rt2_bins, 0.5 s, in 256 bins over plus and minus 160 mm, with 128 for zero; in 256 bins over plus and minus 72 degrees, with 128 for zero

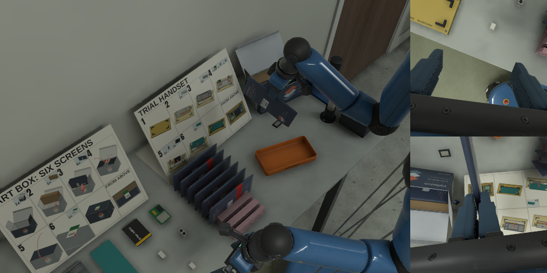R 443 -272 281, 21 -12 -97, 34 94 -4, 9. L 419 292 230, 47 0 -88, -26 -96 -14, 94. Base. Camera 311 774 1390, 20 -58 -79, -94 -33 0

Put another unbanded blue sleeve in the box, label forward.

0 124 37 142 114 143 190 235 128 128 128 128 128 128 0 128 128 128
